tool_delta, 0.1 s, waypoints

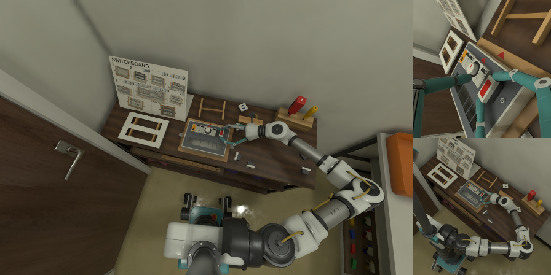R 75 869 367, -83 52 20, 50 85 -13, 43, tips 0 -27 199, 25 11 199, -26 11 199. Base. Camera 954, 0 93 36, 100 1 0

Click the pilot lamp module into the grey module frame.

R500506503498500500501t500489500i487510497m514509496 B500500500
